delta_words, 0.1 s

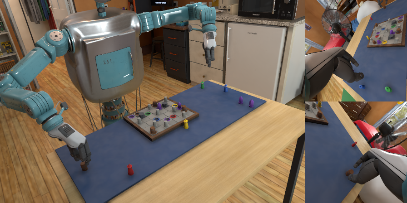R -287 509 587, 0 100 0, 86 0 -52, 16, tips 15 25 125, 16 68 126, 7 44 75. L 221 393 1056, 0 100 0, 1 0 100, 14, tips 15 -26 124, 16 -68 126, 6 -43 74. Base. Camera 1341, -5 48 88, 99 11 0

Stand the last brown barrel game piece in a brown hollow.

R down 14t500500500i500500500m500500500 L open 1t500500500i500500500m500500499
